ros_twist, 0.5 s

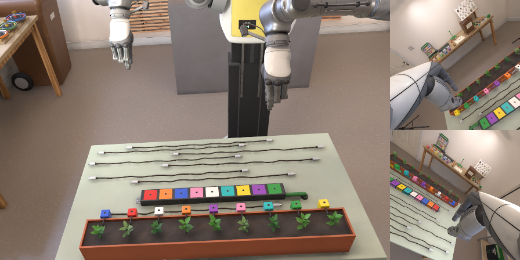R 402 -474 419, 0 0 -100, 100 0 0, 8, tips 16 33 135, 16 68 136, 7 47 81, -11 44 71. L 673 -22 439, 0 0 -100, -100 0 0, 8, tips 16 -33 134, 16 -68 135, 7 -47 80, -11 -43 71. Base. Camera 1438 -152 995, -76 -8 -65, -5 100 -6

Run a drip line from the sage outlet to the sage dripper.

right_twist: {linear: {x: 0.001, y: 0.004, z: 0.002}, angular: {x: 0.00, y: 0.00, z: 0.00}}
right_gripper: {position: 0.008}
right_thumb: {thumb_x: 0.000, thumb_y: 0.000, thumb_z: 0.000}
right_index: {index_x: 0.000, index_y: 0.000, index_z: 0.000}
right_middle: {middle_x: 0.000, middle_y: 0.000, middle_z: 0.000}
right_ring: {ring_x: 0.000, ring_y: 0.000, ring_z: 0.000}
left_twist: {linear: {x: -0.001, y: 0.005, z: 0.000}, angular: {x: 0.00, y: 0.00, z: 0.00}}
left_gripper: {position: 0.008}
left_thumb: {thumb_x: 0.000, thumb_y: 0.000, thumb_z: 0.000}
left_index: {index_x: 0.000, index_y: 0.000, index_z: 0.000}
left_middle: {middle_x: 0.000, middle_y: 0.000, middle_z: 0.000}
left_ring: {ring_x: 0.000, ring_y: 0.000, ring_z: 0.000}
cmd_vel: {linear: {x: -0.022, y: -0.101}, angular: {z: 0.029}}
